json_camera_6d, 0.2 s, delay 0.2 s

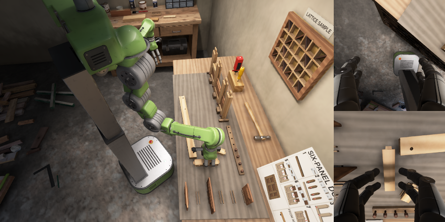R 223 267 929, 7 62 78, -2 -79 62, 42, tips 19 -29 147, 18 29 147, -18 29 147, -18 -29 147. L -104 -413 1303, 7 62 78, 58 61 -54, 126, tips 18 74 147, 18 -74 147, -18 -74 147, -18 74 147. Base. Camera 989, -8 -62 -78
{"right": {"position": [0.223, 0.267, 0.929], "rotation": [-0.997, 0.060, 0.046, -0.019, -0.786, 0.618], "gripper": 0.042, "thumb": [0.019, -0.029, 0.147], "index": [0.018, 0.029, 0.147], "middle": [-0.018, 0.029, 0.147], "ring": [-0.018, -0.029, 0.147]}, "left": {"position": [-0.104, -0.413, 1.303], "rotation": [0.812, -0.494, 0.310, 0.578, 0.614, -0.537], "gripper": 0.126, "thumb": [0.018, 0.074, 0.147], "index": [0.018, -0.074, 0.147], "middle": [-0.018, -0.074, 0.147], "ring": [-0.018, 0.074, 0.147]}, "base": [0.000, 0.000, 0.000]}

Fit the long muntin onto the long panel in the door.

{"right": {"position": [0.225, 0.272, 0.939], "rotation": [-0.997, 0.060, 0.046, -0.019, -0.785, 0.619], "gripper": 0.042, "thumb": [0.019, -0.029, 0.147], "index": [0.018, 0.029, 0.147], "middle": [-0.018, 0.029, 0.147], "ring": [-0.018, -0.028, 0.146]}, "left": {"position": [-0.104, -0.414, 1.306], "rotation": [0.812, -0.493, 0.311, 0.578, 0.613, -0.539], "gripper": 0.126, "thumb": [0.018, 0.074, 0.147], "index": [0.018, -0.074, 0.147], "middle": [-0.018, -0.074, 0.147], "ring": [-0.018, 0.074, 0.147]}, "base": [0.000, 0.000, 0.000]}
